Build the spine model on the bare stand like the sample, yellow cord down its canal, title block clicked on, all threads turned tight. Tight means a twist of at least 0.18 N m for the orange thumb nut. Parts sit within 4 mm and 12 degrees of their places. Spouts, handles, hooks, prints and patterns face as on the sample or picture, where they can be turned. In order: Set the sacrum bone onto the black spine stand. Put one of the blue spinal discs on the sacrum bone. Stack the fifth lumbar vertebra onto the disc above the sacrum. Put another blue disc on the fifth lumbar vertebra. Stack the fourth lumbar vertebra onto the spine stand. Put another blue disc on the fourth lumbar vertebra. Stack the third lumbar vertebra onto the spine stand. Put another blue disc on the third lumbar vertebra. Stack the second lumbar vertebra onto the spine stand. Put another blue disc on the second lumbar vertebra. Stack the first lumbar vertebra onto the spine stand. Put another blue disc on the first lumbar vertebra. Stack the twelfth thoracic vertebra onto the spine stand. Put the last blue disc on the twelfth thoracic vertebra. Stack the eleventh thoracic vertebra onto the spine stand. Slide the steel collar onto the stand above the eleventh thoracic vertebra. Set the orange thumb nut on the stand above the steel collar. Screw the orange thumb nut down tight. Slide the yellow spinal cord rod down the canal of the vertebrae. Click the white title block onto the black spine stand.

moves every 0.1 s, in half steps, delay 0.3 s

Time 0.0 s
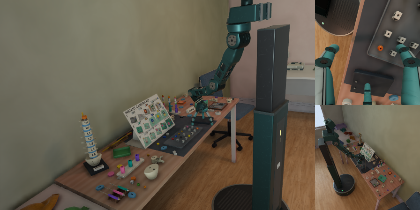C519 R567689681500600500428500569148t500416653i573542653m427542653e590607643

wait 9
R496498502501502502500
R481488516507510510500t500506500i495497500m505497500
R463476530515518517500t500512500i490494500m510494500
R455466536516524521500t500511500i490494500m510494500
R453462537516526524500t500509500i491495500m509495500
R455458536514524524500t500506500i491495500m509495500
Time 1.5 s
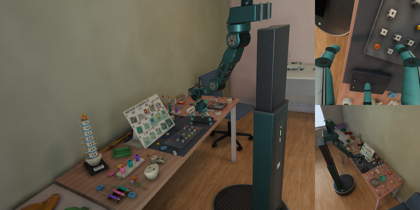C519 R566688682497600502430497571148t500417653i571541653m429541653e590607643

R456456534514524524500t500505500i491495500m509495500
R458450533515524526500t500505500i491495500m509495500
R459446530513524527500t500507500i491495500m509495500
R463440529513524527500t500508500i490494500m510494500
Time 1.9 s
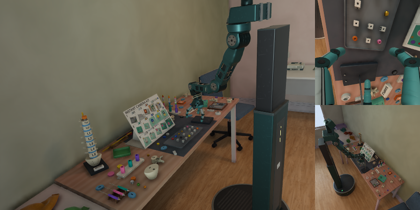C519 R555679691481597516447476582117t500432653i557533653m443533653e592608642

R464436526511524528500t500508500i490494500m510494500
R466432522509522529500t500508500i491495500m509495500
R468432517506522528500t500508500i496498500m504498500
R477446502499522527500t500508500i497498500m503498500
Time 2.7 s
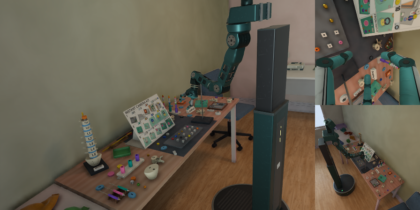C519 R540656700458582538489454588079t500449653i540523653m460523653e596611638

R507538450468514511500
R507538450468514511500
R507536453469514510500
R503524470479508508500
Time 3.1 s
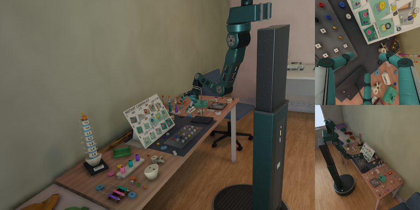C519 R540659691451583527506473596070t500455653i537521653m463521653e599613635

hold
R499500498
hold
Rt500487500i506503500m509495500
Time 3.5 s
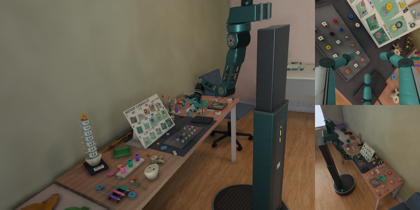C519 R541665682448584515515491598072t500455653i538522653m462522653e602614632

Rt500477500m512493501
Rm512493501
Rm512493500
Rm511494499
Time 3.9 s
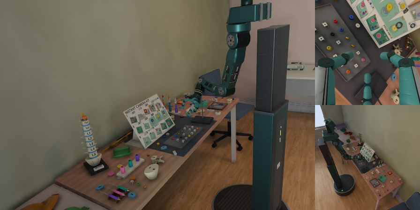C519 R541665682448584515515491599075t500448653i540523653m466520653e602614632

hold
hold
hold
hold
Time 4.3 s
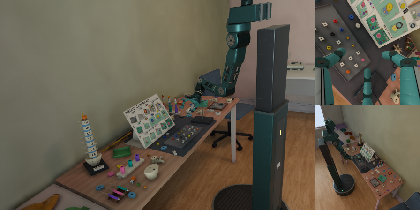C519 R541665682448584515514491599077t500433653i543525653m480511653e602614632

hold
B501500502
B502500507
B505500515
B507500524
B510500532
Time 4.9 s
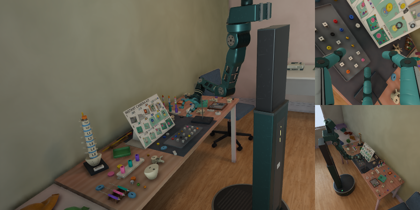C519 R541665682448584515514491599075t500433653i543525653m483510653e602614632

R497502499 B512500540
B515501547
B517501554
B519501559
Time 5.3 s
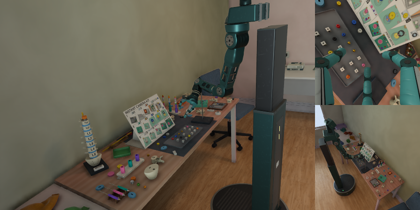C519 R533665679447584512508491599075t500433653i543525653m483510653e598614632

B521501565
B523501571
R498500498 B524502576
B526502580
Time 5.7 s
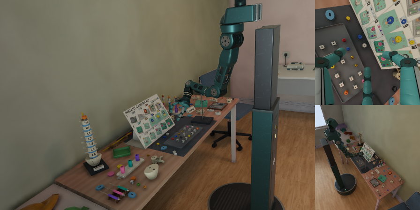C519 R517665668446584504494491599075t500433653i543525653m483510653e587614631

B526502582
B527502584
B527502587
B528502588
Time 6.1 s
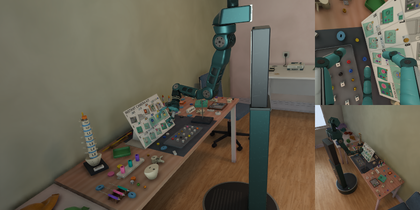C519 R495665648446584492472491596075t500433653i543525653m483510653e572614627

B528502587
B528503587
B527502585
B526502582
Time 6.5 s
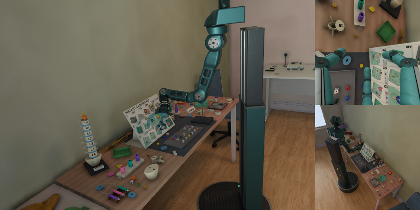C519 R477665620450584479450491586075t500433653i543525653m483510653e557614619

B526502579
B525502577
B523502571
B521502566
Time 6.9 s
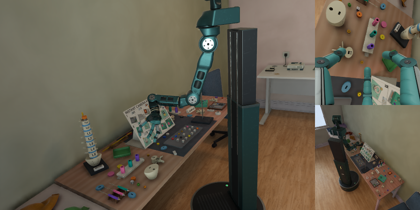C519 R466665589456584468430491571075t500433653i543525653m483510653e543614608

B519502560
B517502554
B515501546
B513501539
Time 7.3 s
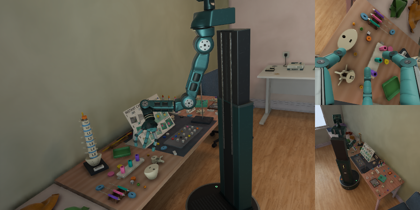C519 R462665560464584459417491555075t500433653i543525653m483510653e535614595

R500500503 B511501533
B508501526
B505501517
R500498503 B502501509
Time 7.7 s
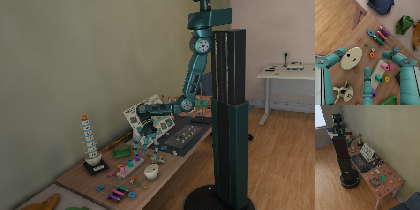C519 R464665541470584455410491543075t500433653i543525653m483510653e530614586

hold
hold
hold
hold
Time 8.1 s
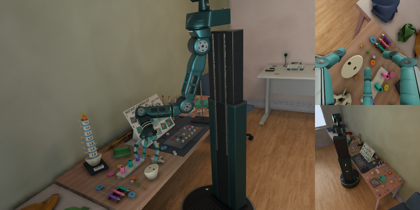C519 R465665534473584453408491538075t500433653i543525653m483510653e529614583

R500506503500502500500 B500500500
R501534520500510500500
R503564536500520500500
R505578537500520500500
